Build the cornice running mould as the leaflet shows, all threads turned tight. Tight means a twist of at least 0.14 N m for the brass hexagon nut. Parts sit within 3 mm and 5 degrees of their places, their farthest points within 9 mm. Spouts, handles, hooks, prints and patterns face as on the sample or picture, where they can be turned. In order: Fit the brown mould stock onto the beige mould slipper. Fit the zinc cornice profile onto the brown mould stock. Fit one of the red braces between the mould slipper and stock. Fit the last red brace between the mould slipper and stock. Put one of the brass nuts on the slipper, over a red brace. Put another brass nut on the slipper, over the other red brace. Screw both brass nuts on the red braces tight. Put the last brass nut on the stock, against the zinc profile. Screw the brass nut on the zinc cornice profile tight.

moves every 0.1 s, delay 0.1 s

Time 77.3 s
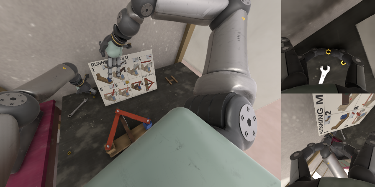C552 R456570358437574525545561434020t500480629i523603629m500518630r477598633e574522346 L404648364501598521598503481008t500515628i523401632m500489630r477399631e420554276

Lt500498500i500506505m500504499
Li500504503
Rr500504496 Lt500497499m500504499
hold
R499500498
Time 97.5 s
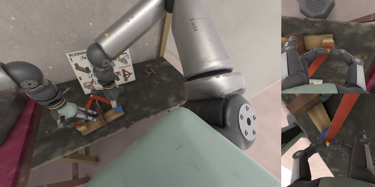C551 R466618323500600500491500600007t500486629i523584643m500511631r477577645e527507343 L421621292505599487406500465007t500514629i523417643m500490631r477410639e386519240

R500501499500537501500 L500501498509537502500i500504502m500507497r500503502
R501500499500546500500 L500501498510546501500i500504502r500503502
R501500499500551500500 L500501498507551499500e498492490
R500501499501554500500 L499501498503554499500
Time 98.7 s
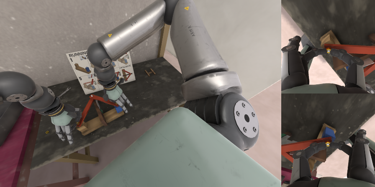C551 R467619323500600500580500439007t500486629i523584643m500511631r477577645e529517348 L420621293500600500534500594007t500514629i523422645m500490631r477413641e391508236

R499500498500556500500e497506502 L501501501500555500500
R498500498500557500500 L501501501500556500500e500502503
R498500498501557500500 L501501500501556500500
R498500498500556500500 L501501500501556500500e501501502
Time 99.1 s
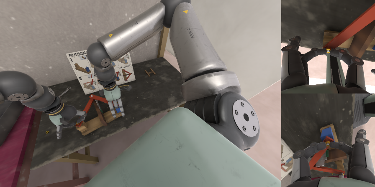C551 R466619323500600500509500400007t500486629i523584643m500511631r477577645e529519349 L420621293500600500592500540007t500514629i523422645m500489631r477413641e391507237

R498500498500543501500 L502501500500556501500e499504503
R498500499500521501500 L502501500500555501500
R498500499500506500500 L502501500500543500500
L501501500500521500500t500494496m500508496
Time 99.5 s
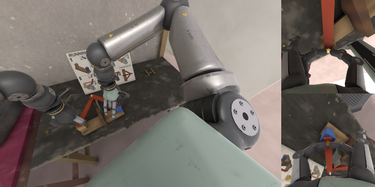C551 R466619322500600500469500405007t500486629i523584643m500511630r477577645e529521350 L420621293500600500594500466007t500514629i523422645m500489631r477413641e392506237

hold
hold
R500499499500500500500t500506497m500491495 L500500499
hold
hold
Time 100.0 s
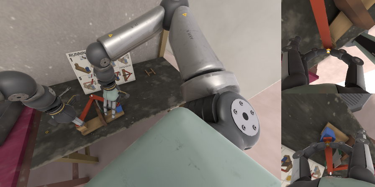C551 R466619322500600500469500405007t500486629i523584643m500511631r477577645e529521350 L420621293500600500592500461007t500514629i523422645m500489631r477413641e392506237

hold
L500499499
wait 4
R500500499500497500500t500503499i500502499m500496498 L501500499500497500500t500497498m500504498
R499500499500493500500t500499500i500501500m500499500e498494497 L501501499500494500500t500501500m500501500
R499501499500489500500m500501500e496488494 L501501499500489499500m500499500
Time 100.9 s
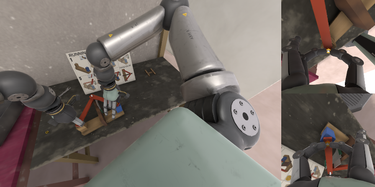C551 R467619322500600500472500404007t500486629i523584643m500511631r477577645e529520349 L421621293500600500593500464007t500514629i523422645m500489631r477413641e392506237

R499501499500482500500t500499500 L501501499500483499500
R500501499500466500500t500499500m500502500 L500501498500467500500t500502500m500498500
R501500499500450500500t500498500i500502499m500503500r500503499e499494497 L500500497500452500500t500503500m500498500
R501500499500442500500t500495500i500503498m500506500r500505498 L500500497500445500500t500505500m500495500
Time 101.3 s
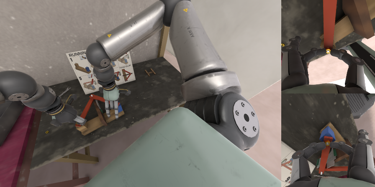C551 R466619322500600500511500401010t500485629i523584643m500512631r477578645e529516348 L421621293500600500600500502010t500515629i523422645m500487631r477413641e390509236

R501500499500441500500t500495500m500506500r500504498 L501500497500443500500t500503500e493510500
R501500500500441499500t500497500i500505496m500503500r500508496 L501500498500442500500i500497499r500498499
R501499500500440499500t500500499i500510493r500514492 L501499499500442500500i500487493m500499500r500492494
R501499500500440500500t500501500i500509494r500515490 L501499499500443500500i500484490e494511500
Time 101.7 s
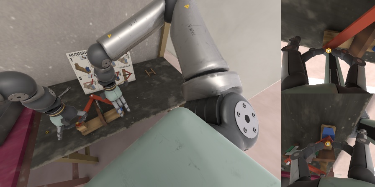C551 R466619323500600500584500446019t500481629i523585642m500517631r477584642e528514346 L421622292500600500565500576018t500518629i523420645m500483631r477412640e386514236

R501499500500441500500t500501500i500514489r500512492 L501499499500443500500i500483489
R501499499500440500500i500510492 L501500499500442500500i500487491r500489491e495510501
R500500499500441500500i500506495 L501500499500443500500i500491493
R500500500500440500500i500505496r500504497e497492495 L501499499501443500500i500495496
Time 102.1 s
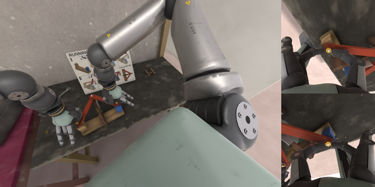C551 R466619323500600500598500520018t500481629i523595636m500517631r477596635e528512345 L421622292500600500496500600018t500519629i523403634m500483631r477408638e385517236

R500499500500440499500r500504497 L501499499501442500500i500498498
R501499499500441499500r500504496 L501500499500443499500i500497497e497509501
R500499499500445500500i500504496r500504497 L500500500500443499500r500496496
R501499500500465500500i500504497r500504496 L500499500500443500500i500497497e498507502
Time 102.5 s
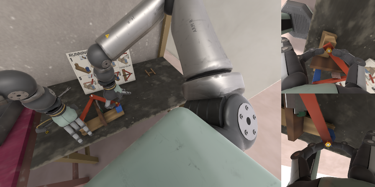C551 R466619323500600500537500593018t500481629i523599632m500517631r477599632e527507343 L421622293500600500416500554018t500519629i523400631m500483631r477401632e382522235

R501499499500487500500r500504496 L501499500500443500500e502498502
Ri500504496r500502498 L501499500500443500500
Ri500502498 L501499499500446500500e499504501
R500499499500500500500 L501500499500466499500
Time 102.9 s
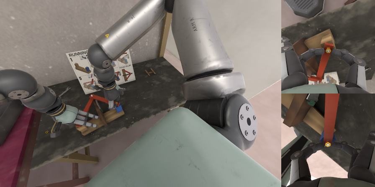C551 R466619323500600500517500599018t500481629i523602630m500517631r477603629e527507342 L421621293500600500401500483018t500519629i523400632m500483631r477401633e382522236

L500500499500488500500
hold
hold
R502500500500503500500t500502500m500498500 L501499500500498500500t500498500i500497497m500502500
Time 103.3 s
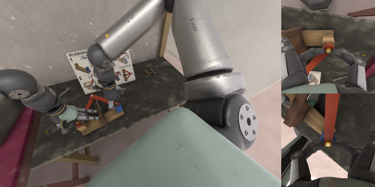C551 R466619323500600500517500599018t500481629i523603629m500517631r477603629e527507342 L421622293500600500411500454018t500519629i523400632m500483631r477402633e382523236

R502500500500507500500t500505500m500495500 Lt500495500m500505500
R501500500500511500500 L501499499500505500500m500505500
R501500499500517500500t500502500m500498500 L501499499500515500500t500496500i500497497m500504500
R501499499500534501500t500502498i500498502m500496497r500498502e500503502 L501499499500533500500t500498498i500498498m500505497r500497497
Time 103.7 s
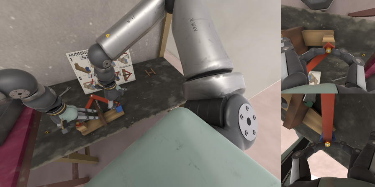C551 R466619323500600500529500596011t500485629i523603629m500513631r477603629e527508343 L421622293500600500409500458011t500515629i523400632m500487631r477402633e382523236

R501499499500550501500i500496503r500496503 L501499499500549500500i500499499r500498498
R501500499500558500500t500503498i500495504m500495498r500495504 L501500499500557500500t500497498i500499499m500505497e505490501
R501501499500560500500 L501500499500559500500i500499499r500498498
R501500499501560500500i500497502r500497502 L501500499500559500500t500496499i500499499m500505498r500498498
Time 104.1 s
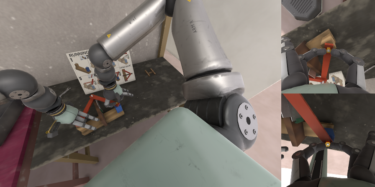C551 R466619323500600500586500552009t500485628i523599632m500512629r477599632e528511345 L421622293500600500404500528009t500515628i523402633m500488630r477403634e384519236

R501500499501560500500t500504499i500497502m500494498r500497502e500508504 L501500499500559500500i500499499m500506498r500498498e506490501
R500501499500560500500t500505498i500497502m500493497r500497502 L500500499501559500500t500495498i500499499m500506498r500498498
R500501499500559501500i500498502m500492497r500498502 L500500499501558501500t500497499m500503499
R500501499500559501500t500506497m500491496e499508504 L500500499500558501500e507490503
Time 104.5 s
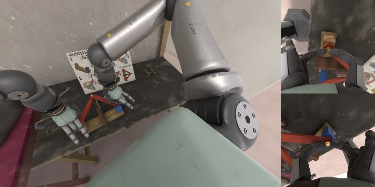C551 R466619323500600500594500466009t500485628i523596634m500512630r477596634e529515347 L421621293500600500460500592008t500514628i523404635m500489630r477406636e386515236

R500501499500559500500i500498502r500498502 L500500500500559501500
R500501499500559500500t500507497i500497502m500490495r500497502 L500500500500559500500
R500501499500560500500t500507496i500497502m500489494r500497502e499509503 L500500500500558500500e508490502
R500501499500560500500t500508496i500497502m500488494r500497502 L500500500500558500500
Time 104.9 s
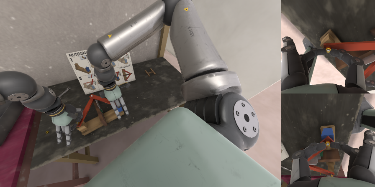C551 R466619323500600500533500406009t500485629i523593636m500512630r477593636e529518349 L421622293500600500545500589008t500514628i523405636m500489630r477406637e389510236

R500501499500555501500i500497502r500497502 L500500500500558501500
R500501499500535500500t500509495i500496502m500487493r500496502 L500500501500559501500m500505498
R500501499500512500500i500496502m500486492r500496502 L500500501500558500500r500496497e501499502
R500501499500502500500i500497502m500485492r500497502 L501500501501559500500i500498498
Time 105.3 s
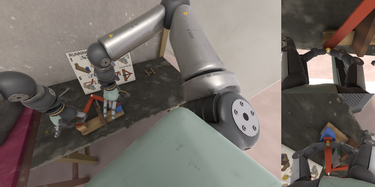C551 R466619323500600500471500404009t500485629i523590638m500512630r477590638e529520350 L420621293500600499594501534008t500514628i523405636m500488630r477407637e392507237

Rt500510494i500497502m500484491r500497502 L501501501501555500500
Ri500497502r500497502 L501500501500535500500t500497498i500498499m500506497r500499499
Rt500511494i500496502m500483490r500496502 L501500501500512500500i500498498m500507497
L501500500500502500500t500496498i500498498m500508497r500501501
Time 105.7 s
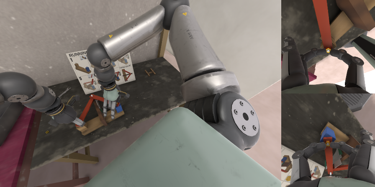C551 R466619323500600500469500405009t500485629i523586641m500512630r477586641e529520350 L420622293500600500592500462008t500514628i523406636m500489630r477404635e393506237

Rt500512493i500496502m500482489r500496502 Lt500495497i500500499m500509496
R500499499500500500500i500496502m500481488r500496502 Lt500494497i500505503m500510496r500500499
Rt500513492i500496502r500496502 Li500507504m500510495r500501500
Ri500496502r500496502
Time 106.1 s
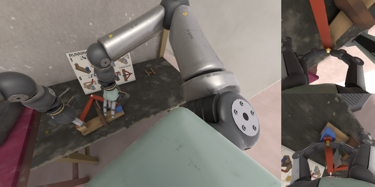C551 R466619323500600500468500405009t500485629i523582643m500512630r477582643e529520350 L420622293500600500592500461007t500514628i523407637m500489630r477406636e393506237

Lt500493496i500505503m500512494r500506504
Rt500511493m500483489 Lm500511495
R500500499500497500500t500505497i500501500m500492496r500501500 L501501500500497500500t500497499i500500501m500505498r500502501
R500501499500494500500t500499500m500500501 L501501500500494500500t500501500i500498499m500500501r500497498
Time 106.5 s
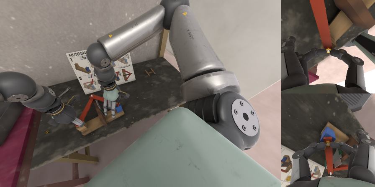C551 R466619323500600500469500405009t500485629i523579644m500512630r477579644e529520350 L420622293500600500592500461007t500514628i523413640m500489630r477411639e393506237

R500501499500490500500i500501499m500501500r500501499 L501501499500490500500m500499500
R500501499500484500500t500499500 L501501499500485500500
R501501500500469500500t500498500m500502500 L501501499500470500500t500502500i500499499m500498500
R501500499500453500500t500497500m500503500e498494497 L501500499500455500500t500503500m500497500r500499499
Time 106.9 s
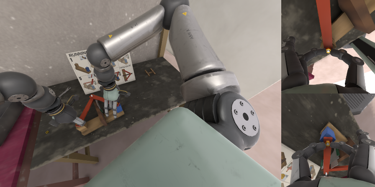C551 R466619322500600500484500401010t500485629i523580644m500512630r477580644e529520350 L420622293500600500597500474009t500514628i523411639m500488630r477408637e392507237

R501499499500444500500t500497500m500504500 L501499498500447500500t500504500m500496500
R501499499500442500500i500503499r500503499 L501499498500446500500t500503500e493510499
R501499499500441500500i500510495m500502500r500510495 L500499498500445500500i500499499r500499499
R502499500500442500500i500517490r500517490e497491495 L500500499500445500500i500493496r500495497
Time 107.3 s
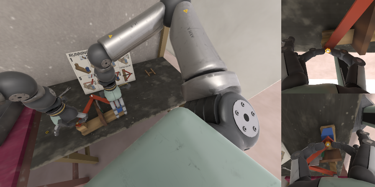C551 R466619323500600500566500425017t500482629i523582643m500516630r477582643e529517348 L421622293500600500584500554016t500518628i523411639m500484630r477407636e388512236

R501499500500442500500i500516490r500516490 L501499499500446500500i500492494r500493495
R500499500500441500500i500513491r500513491 L501500499500446500500i500491494r500493495e495509501
R501500499500441500500i500507494r500507494 L501500499501445500500i500493495r500496496
R501500499500441500500i500504496r500504496e497492495 L501499499501445500500i500495496r500496497
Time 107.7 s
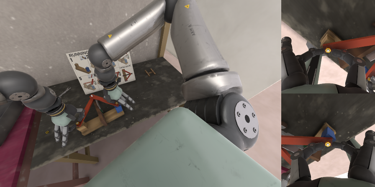C551 R467620323500600500600500502017t500482628i523600632m500517630r477600632e529513346 L421622293500600500519500598017t500518628i523401633m500484630r477401632e386516236

R500499499500441500500 L501499499500445499500i500498498
R500499499500441500500i500504496r500504496 L501499499500445499500i500498498e496509501
R500499500500441500500i500504496r500504496 L501500499500445500500i500496497
R501500500500443500500r500504496 L501500500500446500500
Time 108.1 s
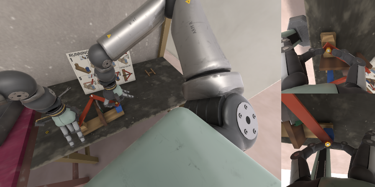C551 R466620323500600500571500571017t500481629i523598633m500517630r477598633e528511345 L421622293500600500449500586018t500519628i523400632m500483630r477398630e384519236

R501500499500461500500e496494495 L501500499500446500500i500498498
R500499499500484500500 L501499500500447500500
L501499499500463500500e499504501
Ri500504496r500504496 L500499499500485500500
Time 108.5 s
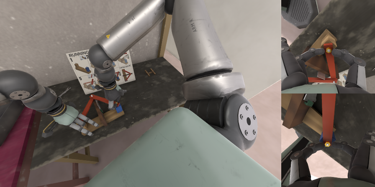C551 R466620323500600500521500598017t500481629i523598633m500517630r477598633e527508343 L421622293500600500401500517018t500519628i523398629m500483630r477397629e382524236

hold
L501499499500500500500
Rr500506494
Rt500501500m500499500r500505496 Lt500499501
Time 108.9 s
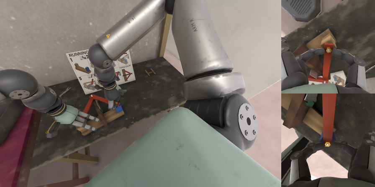C551 R466619323500600500521500598017t500481629i523598633m500517630r477598633e527508343 L421622293500600500401500510018t500519628i523398629m500483630r477397629e382523236

R501499499501492500500t500504500m500496500 L500500499500503500500t500496501m500504501
R501499499500482500500t500505500m500495500 L500501499500506500500t500495500
R500499499500490500500 L500500499500510500500t500495500m500505500
R500500499500506500500t500501500m500497499 L501500499500515500500t500495497i500501501m500507495r500502501
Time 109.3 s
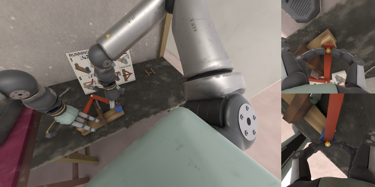C551 R466619323500600500506500600011t500485629i523598633m500513630r477602630e527507343 L421622293500600500401500517012t500516629i523398629m500486631r477397629e382523236

R501500499500527500500t500502499i500503497m500496498r500499501 L501499499500528500500t500488492i500506505m500519486r500505505
R501500499500545500500i500502498m500496498r500498502 L501499499500544500500t500483488m500525480r500506505
R501500499501553500500t500503499e500507504 L501500499500552500500t500484489i500506505m500523483r500506505e504491501
R501500499501555500500m500495498r500498502 L501500499500555500500t500482488i500506505m500526482r500506505
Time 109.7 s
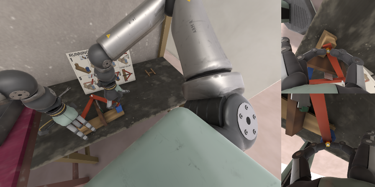C551 R466619323500600500560500580009t500485628i523596634m500512630r477601631e528510344 L421622293500600500428500570008t500514628i523403634m500488629r477403634e383521236

R501500499500555501500i500503497 L501500499500554500500t500483488i500506505r500506505
R501500499500556501500e501508505 L501500499500555501500t500484489i500507505m500524484r500507505e505491502
R501500498500555500500i500503497r500499501 L501500499501555501500t500486491m500520487r500507504
R501500498500556500500 L501500499500555500500t500489493m500516491r500504503e506490502
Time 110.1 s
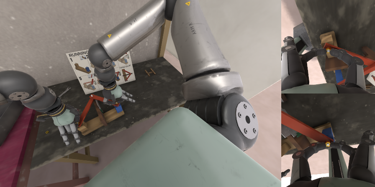C551 R466620323500600500599500510009t500486629i523595636m500512630r477600632e528513346 L421622292500600500502500600007t500514629i523410639m500489630r477411640e385517236

R501500498500555500500i500504497 L501500499500554500500t500491494i500504502m500513493r500505503
R500500498500555500500 L501500499500555501500t500493495i500504502m500510495r500506503
R500500498501555500500e499507503 L501500500500555500500t500494496i500505503m500508496r500502501e507491503
R500500498501556501500 L501500500500555500500t500495497i500505503m500507497r500502501
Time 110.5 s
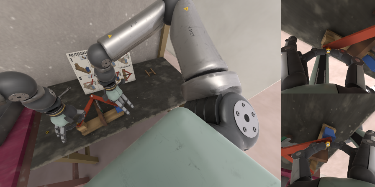C551 R467620323500600500582500442009t500486629i523598634m500512630r477599632e529516348 L421622292500600500566500575007t500514629i523414641m500489630r477416643e387514236

R500500498500556501500e499507502 L501500500501555500500r500503501
R500500499500556500500 L501501500500555500500t500494496i500502501m500508496r500503501
R499500499500555500500t500503498i500499500r500499501 L501500500500554501500m500509496r500503501
R499500499500554501500t500504498i500499501m500494497e499507503 L501500500500553501500r500504501e510489504
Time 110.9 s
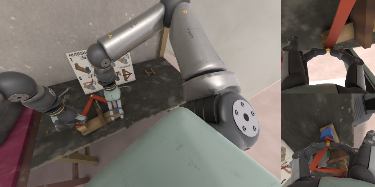C551 R466619323500600500502500400009t500485629i523598633m500512630r477599632e529520349 L421622293500600500600500493008t500513628i523418644m500488630r477419644e391508237

R500500499500537501500i500499501r500498501 L501500500500536500500t500493496i500501500m500511495
R500500499500515500500i500496503m500493497r500498501 L501500500500515500500
Rt500505497i500498502m500492496 Lt500492496i500502500r500501501
Rt500506497m500491496r500495503 Li500503501
